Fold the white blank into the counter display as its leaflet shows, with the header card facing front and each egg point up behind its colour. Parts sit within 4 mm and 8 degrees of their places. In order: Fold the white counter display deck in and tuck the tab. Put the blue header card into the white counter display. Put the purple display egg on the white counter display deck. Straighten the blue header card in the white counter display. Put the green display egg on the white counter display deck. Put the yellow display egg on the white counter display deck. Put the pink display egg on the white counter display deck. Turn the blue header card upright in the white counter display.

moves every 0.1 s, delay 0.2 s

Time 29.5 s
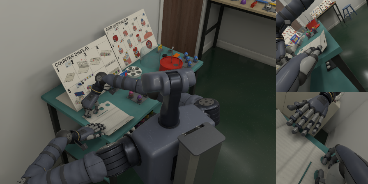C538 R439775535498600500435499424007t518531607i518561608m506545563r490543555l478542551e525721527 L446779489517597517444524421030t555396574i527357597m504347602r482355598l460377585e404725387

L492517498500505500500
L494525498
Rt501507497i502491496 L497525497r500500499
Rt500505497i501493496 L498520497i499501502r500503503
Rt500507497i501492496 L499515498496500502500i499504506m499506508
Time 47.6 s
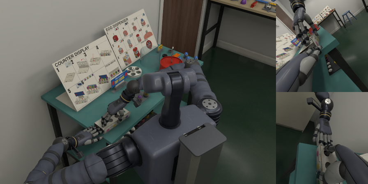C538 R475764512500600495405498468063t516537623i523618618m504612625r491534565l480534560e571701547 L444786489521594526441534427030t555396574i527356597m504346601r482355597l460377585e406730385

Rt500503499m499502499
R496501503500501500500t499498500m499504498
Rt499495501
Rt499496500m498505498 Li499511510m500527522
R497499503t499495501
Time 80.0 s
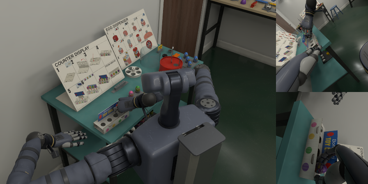C538 R482761533479574564404496473035t514522624i524572625m507573626r490540559l478540553e585708546 L424763461509599510432514428030t555396574i527356597m504347602r482355597l460377585e409703364

Rr500500502l501499504
Rr500500502l500500503
R500497500r500500502
R501492499i501500500r500500502
R502485499i500498500
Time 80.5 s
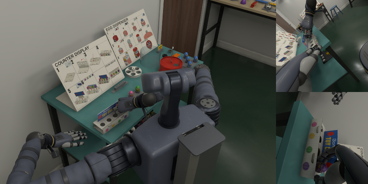C538 R482761533479574564404496473037t515521624i524575625m507573626r490540565l479539559e585708546 L424763461509599510432514428030t555396574i527356597m504347602r482355597l460377585e409703364

R502476499
R506474504500499500500i500498500
R512477514500498500500i500499500
R517483526500496500500e535481493
R520489535500495500500e539482490
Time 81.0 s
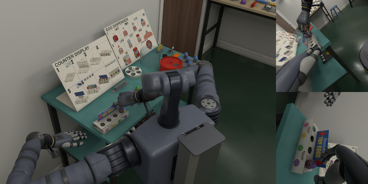C538 R485750535478574564404497471036t515521624i524573625m507573626r490540566l478539559e591701546 L423763461509599510432514428030t555396574i527356597m504347602r482355597l460377585e409703364

R520493540500494500500
R519497541500494500500
R518500542501495499500
R517502542501495499500
R516505541500494500500
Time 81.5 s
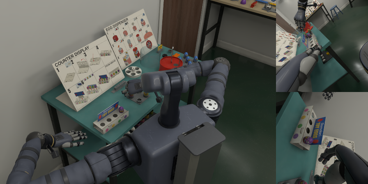C538 R495746556472574561408497461036t515521624i524572625m507573626r490540566l478539559e608693540 L424763461509599510432514428030t555396574i527356597m504347602r482355597l460377585e409703364

R515508539500494500500
R514510538501495500500
R513515537501495500500
R512520532500495500500
R508521523500495500500
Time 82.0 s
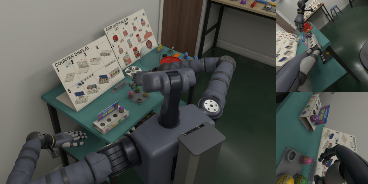C538 R503751577466573559412498452036t515521624i524572625m507573626r490540566l478539559e612692539 L424763461509599510432514428030t555396574i527356597m504347602r482355597l460377585e409703364

R503521514501496499500
R499521506
R498519502
R498515501
R499510501
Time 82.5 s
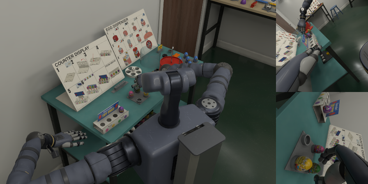C538 R504763585463574557415498448036t515521624i524572625m507573626r490540566l478539559e610702540 L424763461509599510432514428030t555396574i527356597m504347602r482355597l460377585e409703364

hold
R500501499
hold
hold
hold
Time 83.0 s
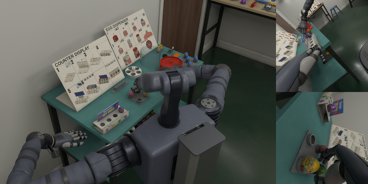C538 R504765585463573557415498448036t515521624i524572625m507573626r490540566l478539559e609704540 L424763461509599510432514428030t555396574i527356597m504347602r482355597l460377585e409703364

hold
hold
R500499499
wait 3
R501495500 L504495507501500499500
R501489499e503493499 L509492514502499498500
R502481499e505489499 L516497523502499498500
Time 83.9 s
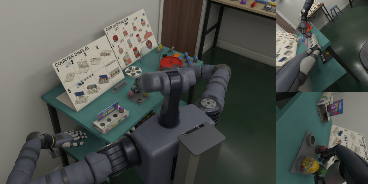C538 R504765585463573557415498448036t515521624i524572625m507573626r490540566l478539559e609703540 L424763461509599510432514428030t555396574i527356597m504347602r482355597l460377585e409703364

R502474498499500501500e505487497 L520506529502499498500
R499475494496504501500 L522512531502499498500
R496480489493510502500 L521515530502498498500e494524525
R491483484493512502500 L517514525503498498500e496518521
R488485479492511502500e494477500 L514512519
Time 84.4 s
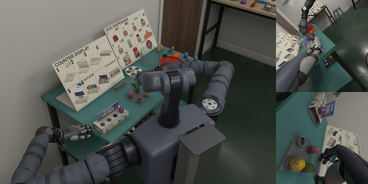C538 R505755583464575556414496450036t515521624i524572625m507573626r490540566l478539559e611697539 L432764474513598513434518427030t555396574i527356597m504347602r482355597l460377585e405713374

R486487477492511502500e493485501 L511511514502500499500
R486490477491512502500e495496502 L508509510502499498500
R485490476491513502500e492505504 L505508507
R483491474491514502500e491507505 L503509503
R481490473491515503500e487505506 L501510501501500500500
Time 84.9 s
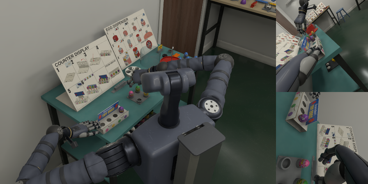C538 R498747571474582551405487473036t515521624i524572625m507573626r490540566l478539559e608689540 L440771485516597517437523426030t555396574i527356597m504347602r482355597l460377585e404722383

R479491472490515503500 L500509499
R479491471490515503500 L499508499
R480493471490515503500 L499508499
R480494471490515503500 L499509499m500501501
R479495471490515503500 L499510499r501500500
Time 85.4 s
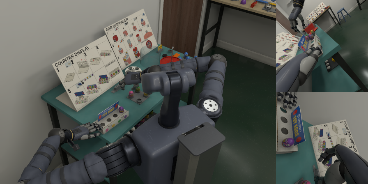C538 R488743555483589542402480503036t515521624i524572625m507573626r490540566l478539559e597691544 L440775485516597519437524427030t555396574i527356597m504345600r482355597l460377585e405724383

R478496471490515503500 L499511498i500501501
R478498472490515503500e463499505 Lm500504505
R479499472490514502500e462498503 Li500503503
R478500472490514502500e460499501 Li500504504r501503504
R478502473490515503500e459503499 Lm500506508r500504504
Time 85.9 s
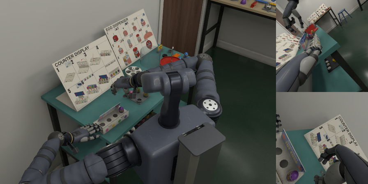C538 R478741540487595530408478532036t515521624i524572625m507573626r490540566l478539559e583692547 L440777485517596521437527427033t555396574i527354594m504342596r482352594l460377585e405725382

R480505477491514503500e464504498 Li500503504m500507508r501505506
R483508482492512502500 Li500503504m500508509
R489510489492511502500 Li500503504m500510511
R493511496493511502500 Li500502502m500511513r500502502
R496514501496507501500 Li500501502m500512513
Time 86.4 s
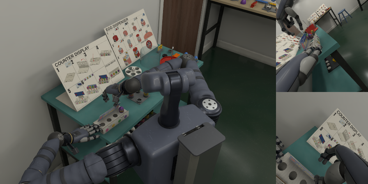C538 R467743526489598516420482558036t515521624i524572625m507573626r490540566l478539559e563693546 L440778485517596521437527427032t555396574i527357597m505342595r482355598l460377585e405725382

R497518502 L500506499m500512514
R498520502 Li500500501
R498519502 Li500503503m500513515r500501501
R499512502 Li500500499m499513514
Li500499498m499513514
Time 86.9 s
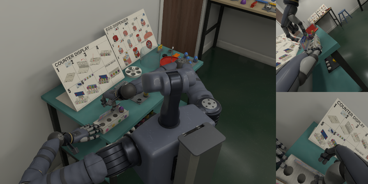C538 R465751525489599510427485567036t515521624i524572625m507573626r490540566l478539559e558699545 L440778485517596522437528427031t555396574i527358599m505343597r482356598l460377585e405725382

R499501501 Li500498497m499513514
Li500498496m500515515
Rt500504500i500496500m500495500 Li500497495r500499499
Rt500505500i500495500m500494500 Li500497495m500516516
Rt500505500i500495500m500494500 Li500497494m499517517
Rt500504500i500495500m500494500 Lr500498498
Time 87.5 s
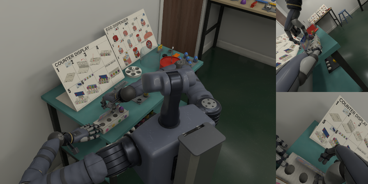C538 R465754526489599510427485567035t515522624i524572625m507572626r490540566l478539559e558701545 L440777485517596522437528427030t555396574i526359600m504344598r482357599l460377585e405725382

Rt500504500i500495500m500494500 Li500498494m499518518
Rt500504500i500495500m500494500 Li500500497m500519518
Rt500504500i500495500m500494500 Li500501501m500520519r501498497
Rt500504500i500495500m500494500 Li500500502m500521519r501497497
Rt500505500i500495500m500494499 Lm500521520
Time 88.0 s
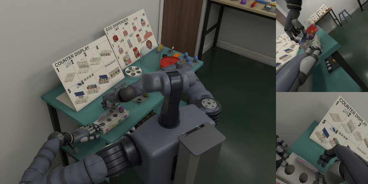C538 R465754526489599510427485567017t515530624i524563625m507561626r490540566l478539559e558701545 L440777485517596522437528427031t555396574i526358595m504344598r482357599l460377585e405725382

Rt499505500i500494500m500494499 Li500501503r500496496
Rt499505500i500494500m500494500 Li500501502m499522520r500495493
Rt500505500i500494500m500496500 Lm499523521r500494492
Rt500505500i500495500 Li501500500m499524521r500496494
Rt501504499i499498499m499497499 Lm499524521
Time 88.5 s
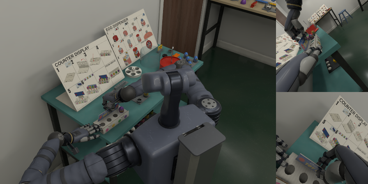C538 R465754526489599510427485567002t515536625i524554626m507552626r490540566l478539559e558701545 L440777485518596522438528427030t555396574i526358598m505344599r482356599l460377585e405725382

Rt501512495i498495497m499493496r500501498l501500498 Lm500525521
Rt502519492i497491495m499490494r500500497
Rt502522491m499490494l501500497 Li500499499m500525521r500497495
Rt503523491i498491496m499489495r500500497
R500500500i498491496r500500497l500500498
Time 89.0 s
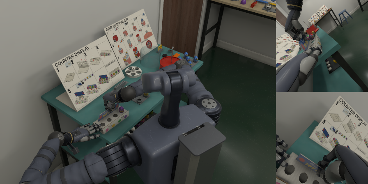C538 R465754526489599510427485567000t515538624i523550626m507550625r490540564l479539557e558701545 L440777486518596523437529428029t555396574i527358598m504346600r483355598l460377585e405725382

R499500501498500499500t502521492r500500497l500500498 Li500498499m499525521r500498495
R497499502496500496500m496488494r500500497l500501498 Lr500497494
R496498503496501495500e494492499 L499507497i501498498r500498495e499500504
R496499503495500495500t502522491r500501497l500501498e494492498 L499505498i501498498m500525521r499497494
R497501502496500496500 L498503498i500499499r499497496
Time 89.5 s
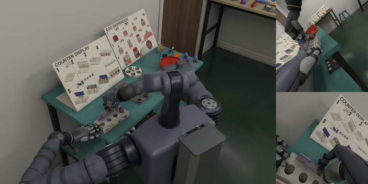C538 R464754526491599508427488567000t515539624i523550625m509550625r491540560l479539554e558701545 L440777486518596523437529428030t555396574i527356597m504346601r483355597l460377585e405725382

R499502501498500498500 L498502498i500501501r499498498
Ri498492497r499501499l500501498 L499501498
L499500498i500501501
L498499498m500521516r500501501
Rr500501499 L498498498m501516513r500502502
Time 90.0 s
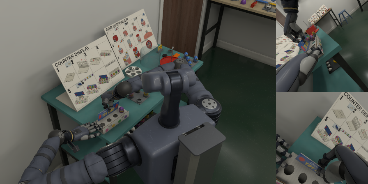C538 R464754526497600503426496567000t515538624i523551625m508550625r490541557l479541552e556699545 L441775486517596522437528427028t555396574i527356597m504351607r482353595l460377585e405724382

L498497498m501514510
L499496498m501510508r500501501
L495494494m500507505
L487493486
L486494485m500498498
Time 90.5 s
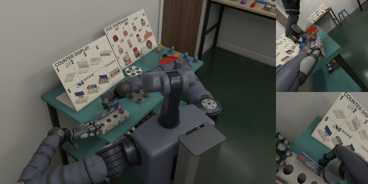C538 R464754526497600503426496567000t516539624i523551626m508550625r490542556l478541551e556699545 L440772485517597520437526427023t555396574i527356597m504359614r482355597l460377585e404723382

R500501500 L493496492m500486488
Lm500485486
Lm500489489
Lm500495494
R500501500499500499500
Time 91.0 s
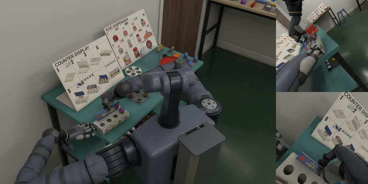C538 R464754526497600503426496568000t516539624i523551626m508550625r490542556l478541551e556699545 L436769481516597518437524426028t555396574i527356597m504350606r482355597l460377585e405719378

R499501500498499498500t501522491i498492497m497488493r500501499 Lm500499499
R499500501498499498500
R499500501497499498500
R499500500498499498500m501490494
R499500499499499499500
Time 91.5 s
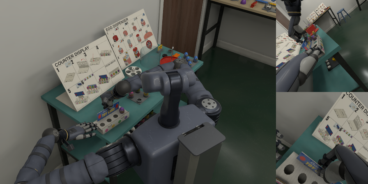C538 R463754526499600501426499567000t514539624i523551626m504549625r490543556l478541551e556699545 L436769481516597518437524426030t555396574i527356597m504347602r482355597l460377585e405719378

hold
R500500500
hold
Rt500511496i499496498m502494497
Rt499500500i500499500m500499500
Rt500499500i500502500m499501500
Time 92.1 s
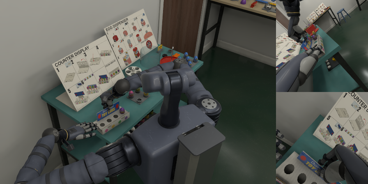C538 R463754526501600499425501566000t514539624i523551626m502549625r490543556l478541551e555698545 L436769481516597518437524426030t555396574i527356597m504347602r482355597l460377585e405719378

Rt500498500i500503500m499503500
Rt500497500i500505500m499504500
Rt501493500i500511500m499510500r500499502l500499501
Rt501493500i500510500m501511500r500498506l500498505
Rm503509500r500499504
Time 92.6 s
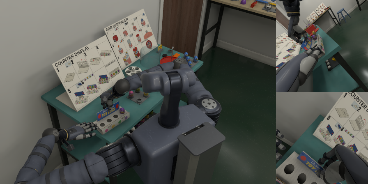C538 R463754526501600499425501566004t514535625i523556626m501553625r490543556l478541551e555698545 L436769481516597518437524426030t555396574i527356597m504347602r482355597l460377585e405719378

Rt500498500r500497504
Rm503502501r500499505l501500502
Rm503501500
Rm502501500l500500502
Rt500501500r500500502l500500502
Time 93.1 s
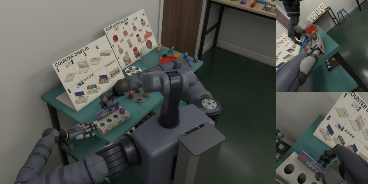C538 R463754526501600499425501566020t515529625i523564626m504564626r490540563l479539556e555699545 L436769481516597518437524426030t555396574i527356597m504347602r482355597l460377585e405719378

hold
Rl500500502
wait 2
R500494500t500492500i500507500m500508500 L495498495499501501500
R500487500i500508500l501500500 L489496489498502501500
R501481500 L484494483498502502500
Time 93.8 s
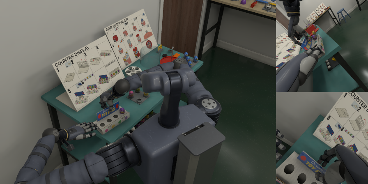C538 R463753526501600499425501566022t515528625i523566626m506566625r490540566l478539559e555698545 L435769480515597518436523427030t555396574i527356597m504347602r482355597l460377585e405718377

R502478501501499500500 L481493480498503502500
R508480506503495499500 L481492478498503502500
R514485513506491499500 L481493478497503502500
R519491519509488499500e527491504 L483494480497503502500
R522495523510486499500e533494504 L486494484498502502500
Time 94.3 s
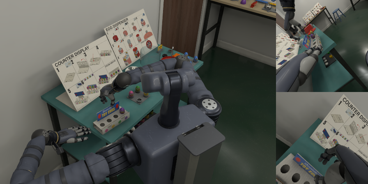C538 R465744528501600502422500562035t515522625i523572626m506572625r490540566l479539559e558694545 L426766470513598514432519429030t555396574i527356597m504347602r482355597l460377585e406712372

R522497525510485500500e536498503 L489496488498502502500
R522499525509485500500 L492498491498502502500
R521501526509486499500 L496498496
R521503526510486499500 L499499499499501500500
R521504526510486499500
